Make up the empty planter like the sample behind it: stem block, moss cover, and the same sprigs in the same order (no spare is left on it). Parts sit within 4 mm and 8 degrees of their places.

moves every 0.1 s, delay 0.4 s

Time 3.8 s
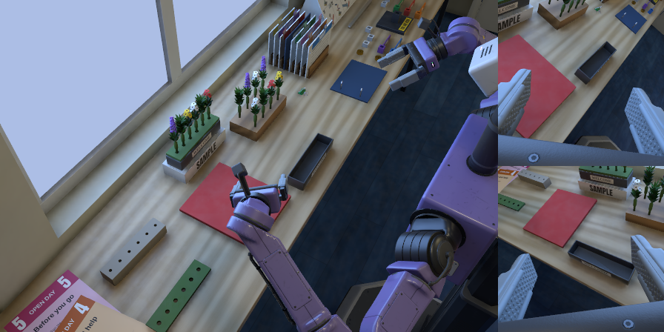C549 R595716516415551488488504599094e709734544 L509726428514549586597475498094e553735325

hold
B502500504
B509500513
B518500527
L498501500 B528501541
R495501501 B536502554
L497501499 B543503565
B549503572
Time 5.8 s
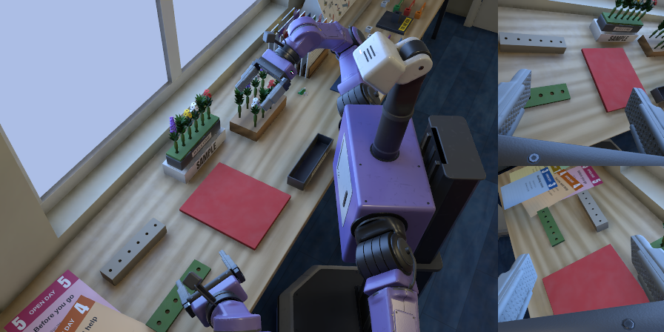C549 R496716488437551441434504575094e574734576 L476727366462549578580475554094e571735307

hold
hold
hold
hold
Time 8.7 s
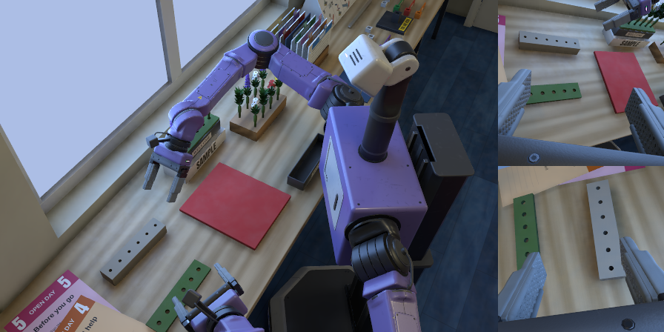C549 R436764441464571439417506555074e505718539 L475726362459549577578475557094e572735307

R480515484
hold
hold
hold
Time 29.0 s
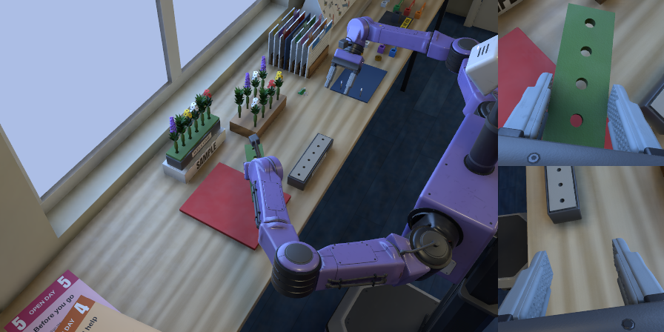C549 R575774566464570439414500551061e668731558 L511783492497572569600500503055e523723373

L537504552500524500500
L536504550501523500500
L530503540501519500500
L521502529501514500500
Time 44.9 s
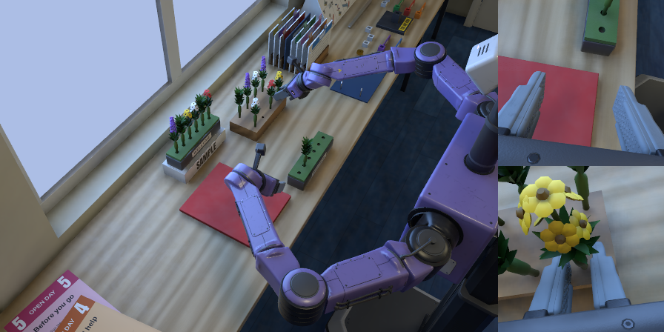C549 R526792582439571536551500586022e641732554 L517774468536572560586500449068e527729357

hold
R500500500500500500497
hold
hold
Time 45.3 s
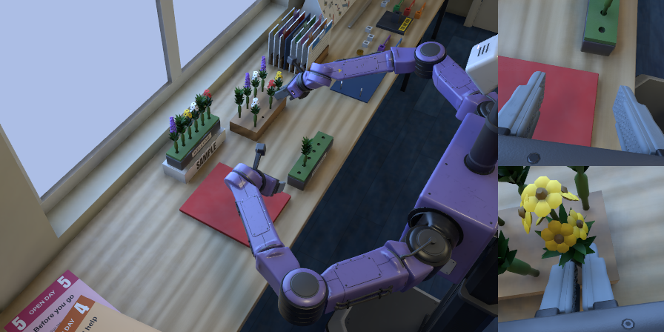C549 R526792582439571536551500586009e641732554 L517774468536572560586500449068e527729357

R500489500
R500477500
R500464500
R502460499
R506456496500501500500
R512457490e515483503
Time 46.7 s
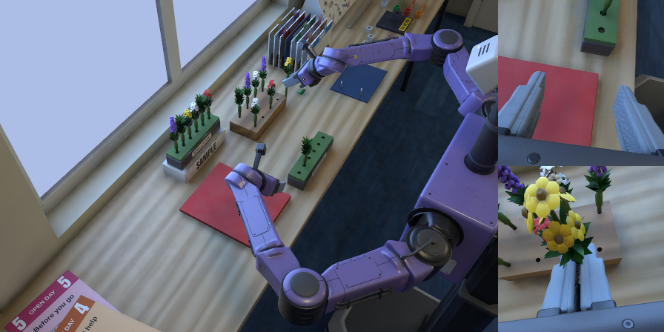C549 R534770567439571537552500586008e650721556 L517774468536572560586500448068e527729357

R517506438
R517505438
R516505438499499499500
R517505439
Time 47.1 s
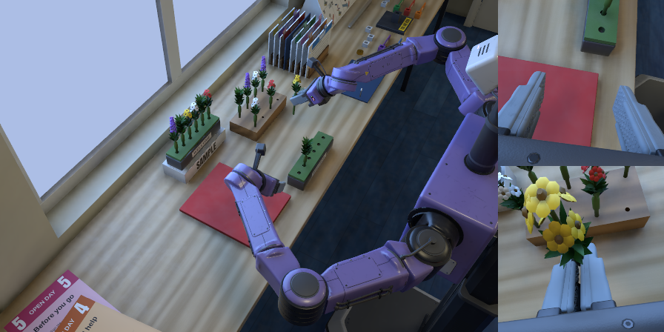C549 R540771546439571537552500586008e650719555 L517774468536572560586500448068e527729357

R515505443
R514506450
R509510465500500500500
R505515481
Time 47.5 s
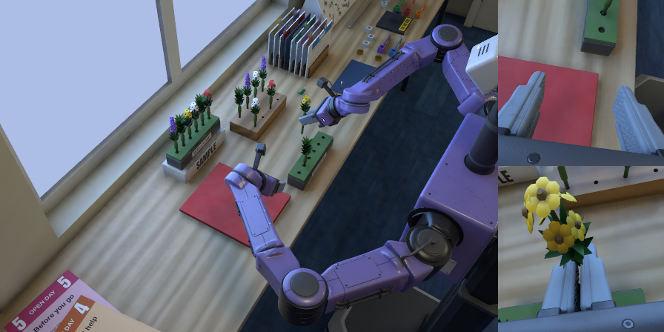C549 R545773524439571536551500586008e645716553 L517774468536572560586500448068e527729357

R502513494500501500500
hold
hold
hold
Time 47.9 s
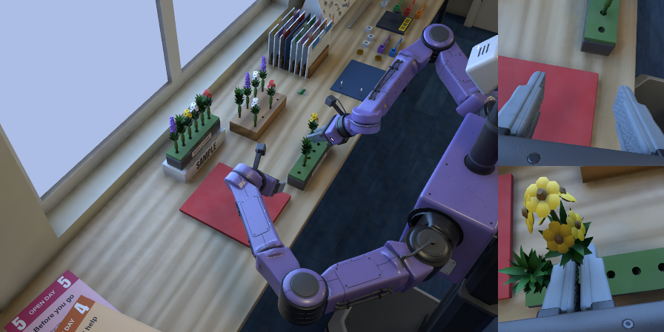C549 R549776510439571536551500586008e637715550 L517774468536572560586500448068e527729357

R500505500
R500510500
R500513500
R500513500
R500512500
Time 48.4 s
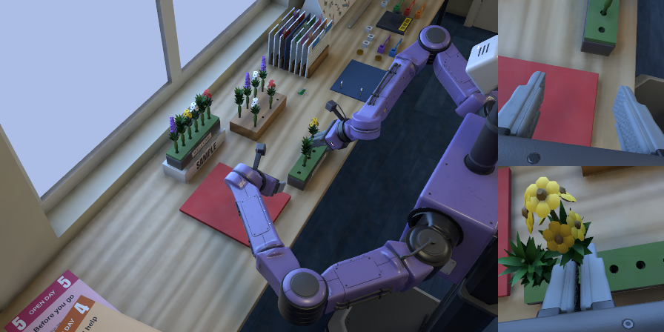C549 R549778510439571536551500586008e636715550 L517774468536572560586500448068e527729357

R501511500
R500507500
hold
hold
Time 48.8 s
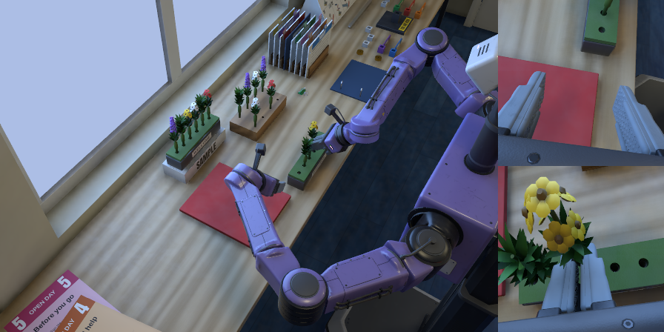C549 R549783510440571536552500586008e635717550 L517774468536572560586500449068e527729357

hold
R501505500
R501510500
R501515500
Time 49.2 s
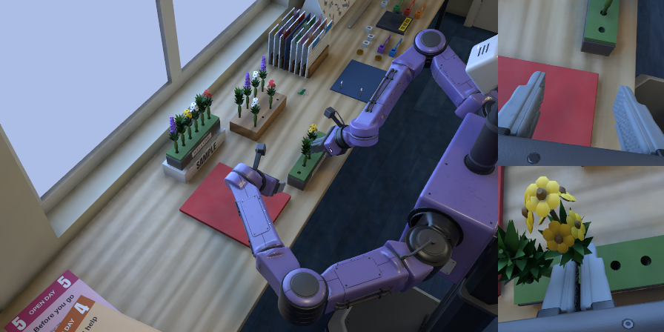C549 R549785510440571536551500586008e634718550 L517774468536572560586500449068e527729357

R500515500
R500515499
R500513499
R501509500
R501505500501499500505
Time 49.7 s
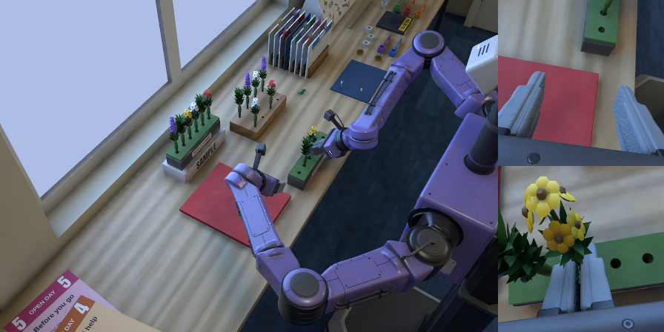C549 R549789510440571536551500586008e633720550 L517774468536572560586500449068e527729357

hold
R500501500500500500500
hold
hold
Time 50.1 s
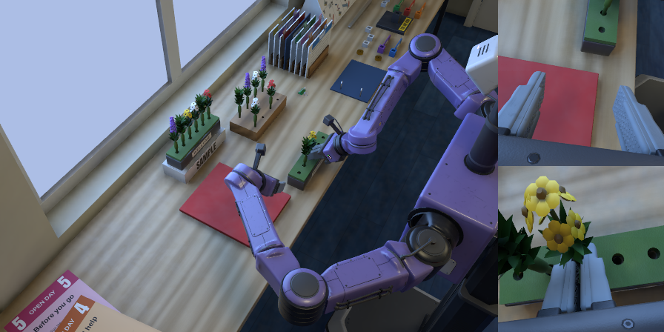C549 R549792510439571536551500586013e632722550 L517774468536572560586500449068e527729357

hold
hold
hold
hold
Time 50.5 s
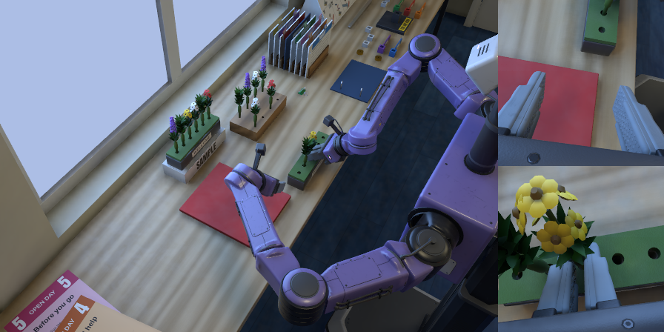C549 R549792510439571536551500586013e632722550 L517774468536572560586500449068e527729357

R511498494500500500504
R522496490
R531492492500498500500
R532490502500496500505
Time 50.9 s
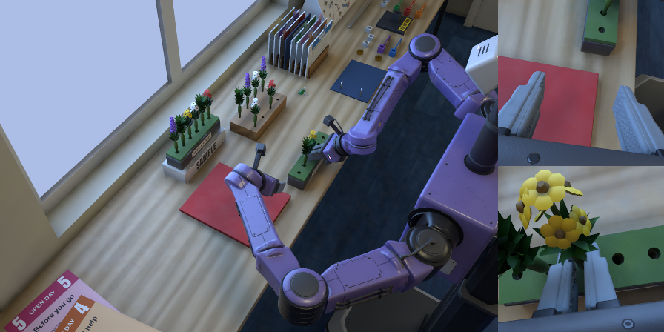C549 R549792510439571536551500586013e632722550 L517774468536572560586500449068e527729357

R525489517500495499500
R514490531499495498500
R496490543499496498500
R481492550499497497500
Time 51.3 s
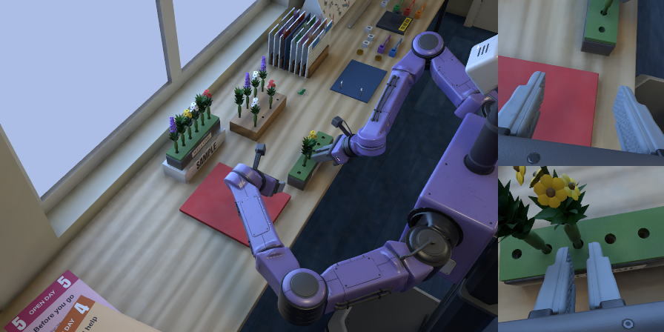C549 R558790507438571535549500587022e637720551 L517774468536572560586500448068e527729357

R471492553499497497500
R466493553e509505502
R461493550499499499500e497505500
R456495544
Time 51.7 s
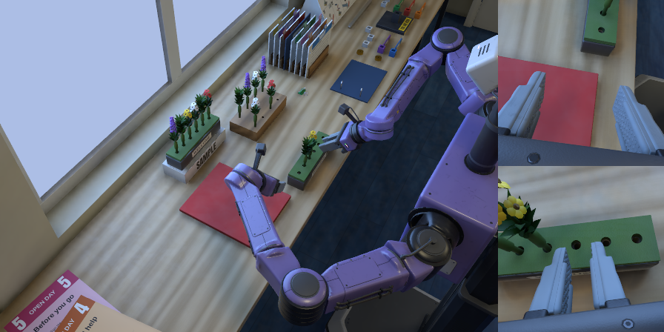C549 R559787520438572531545500589022e652720556 L517774468536572560586500448068e527729357

R449497534500501500500
R443500522501503501500
R438503509501505502500
R438505498502506503500
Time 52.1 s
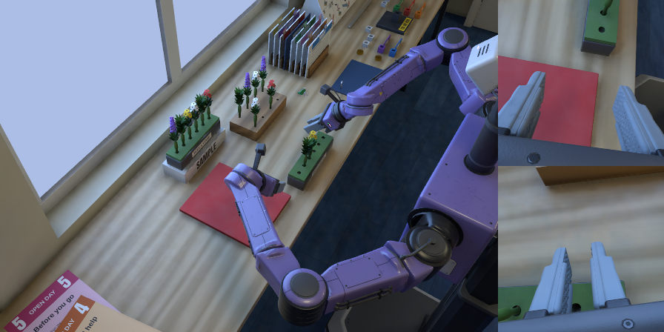C549 R546785538440574529543500590022e653721556 L517774468536572560586500449068e527729357

R446505492502505504500
R458504491502504504500
R475502494
hold
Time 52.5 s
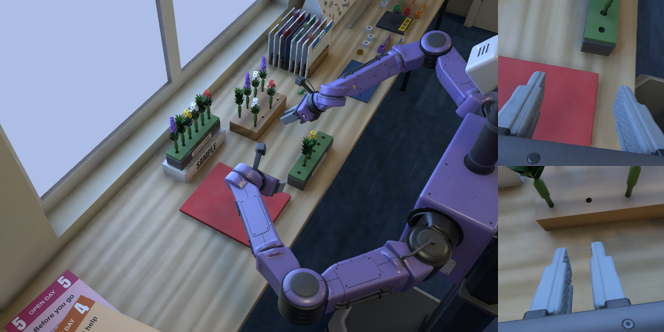C549 R526785544440573532547500588022e636723551 L517774468536572560586500449068e527729357

hold
hold
R491508505500501500500
R481515510
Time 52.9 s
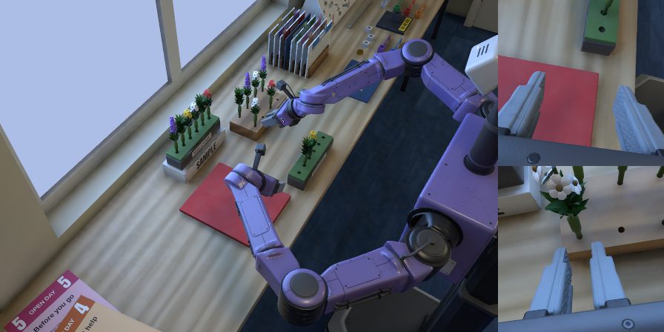C549 R515786542439571536550500586022e626725546 L517774468536572560586500449068e527729357

R474518514
R474514514
R483507510
R492503504
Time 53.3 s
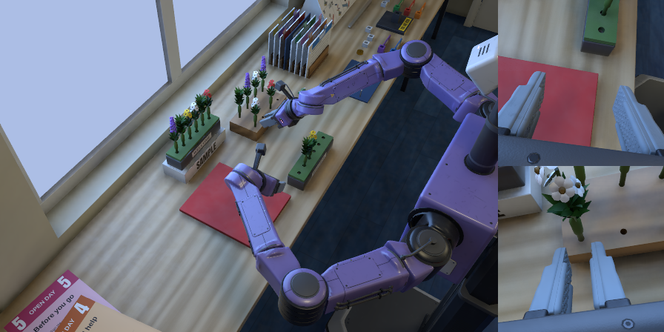C549 R512788544440571536551500586022e623726545 L517774468536572560586500449068e527729357

hold
hold
hold
R500500500500500500485
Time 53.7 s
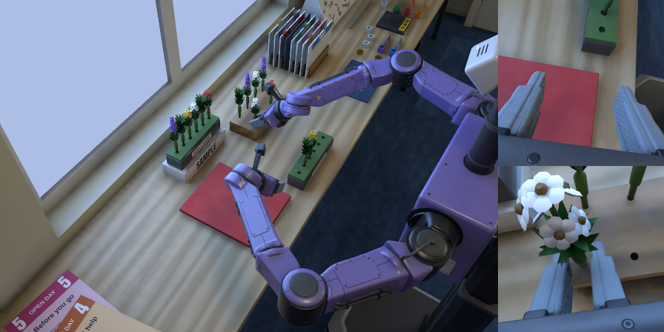C549 R505792547440571536551500586022e618730541 L517774468536572560586500449068e527729357

hold
hold
hold
hold
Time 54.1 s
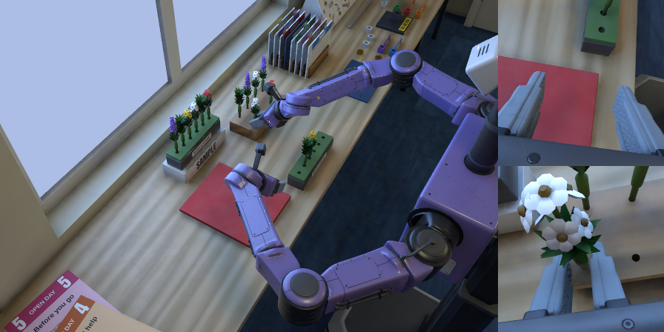C549 R505792547439571536551500586012e618730541 L517774468536572560586500449068e527729357

hold
R500488501
R500475501
R500462500
R501458499
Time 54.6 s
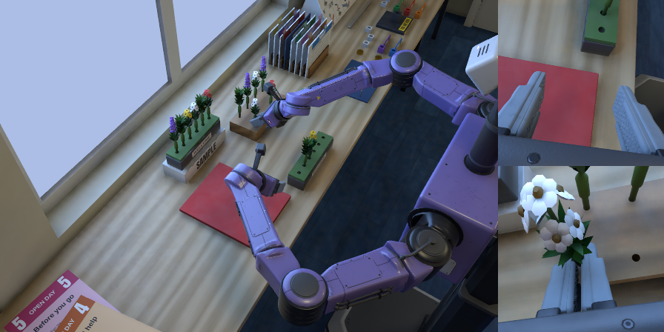C549 R505792547439571536551500586009e618730541 L517774468536572560586500449068e527729357

R506462496
R513468492500499500500
R527477484
R539482477
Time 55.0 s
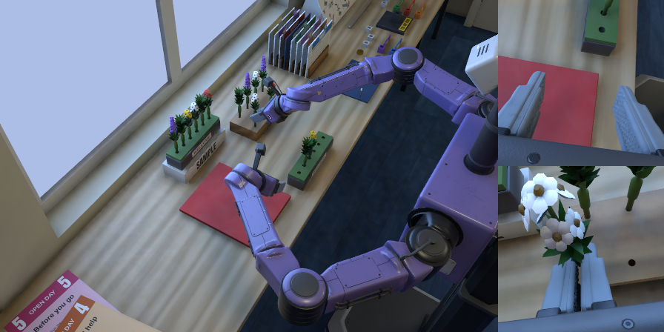C549 R505782547439571536551500586009e620725542 L517774468536572560586500448068e527729357

R548486472500499500500
R551487470
R552488469
R553489468
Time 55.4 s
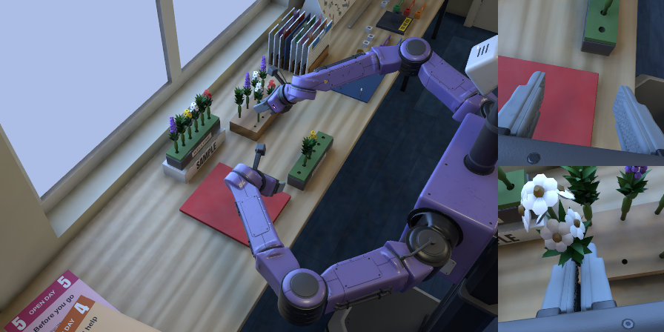C549 R513772543439571536550500586009e626718545 L517774468536572560586500448068e527729357

R553496468
R553505468
R550517470499501499500e518502507
R546524472
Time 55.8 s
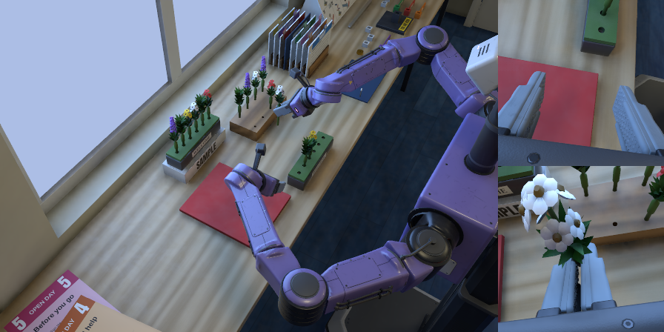C549 R528768533438570535550500587009e638712550 L517774468536572560586500448068e527729357

R534528479499502499500
R523526486
R511518493
hold
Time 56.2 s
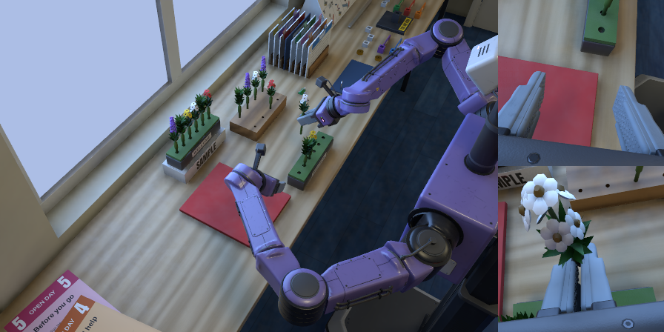C549 R546770522438570535550500587009e645711552 L517774468536572560586500448068e527729357

hold
hold
R500504500
R500509500501500500500
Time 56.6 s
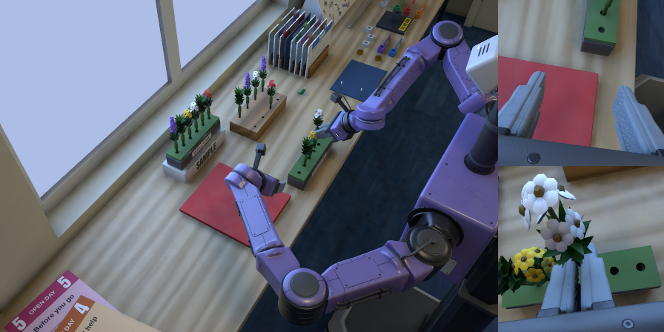C549 R554778517439571536551500586009e645713553 L517774468536572560586500448068e527729357

R500513500
R500513500
R500513500
R500511500
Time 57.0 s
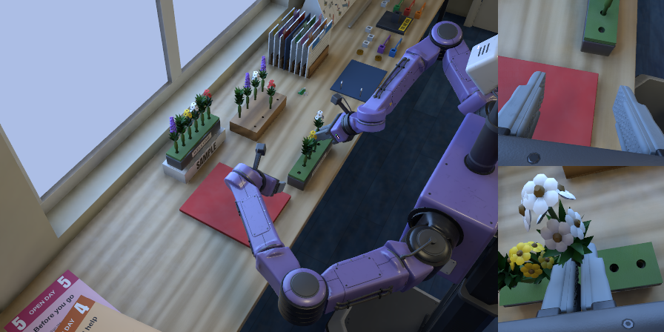C549 R554779517440571536551500586009e645714553 L517774468536572560586500448068e527729357

R500507500
hold
R500501499
hold
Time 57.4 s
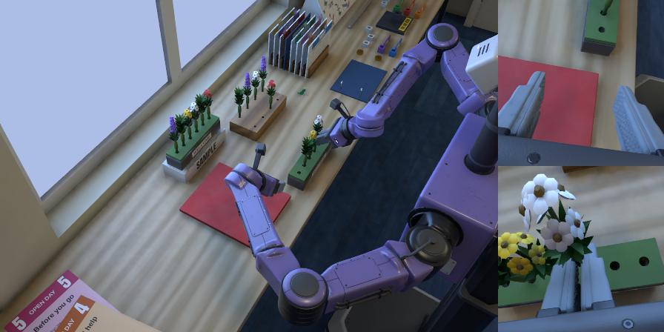C549 R554784518440571537551499586009e643716553 L517774468536572560586500449068e527729357

hold
R501505500
R501510500
R501515500
R500515500
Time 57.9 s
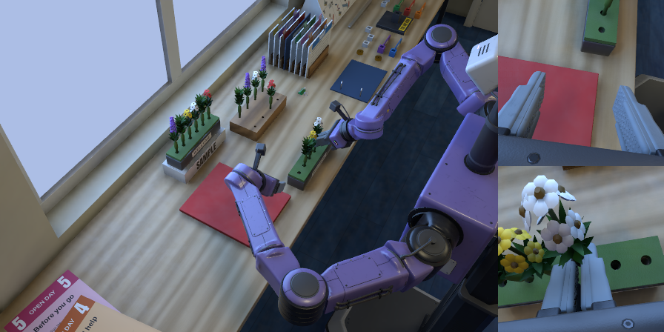C549 R554785517439571537551500586009e643716553 L517774468536572560586500449068e527729357

R500515500
R500513500
R500509500
R500505500500500500504
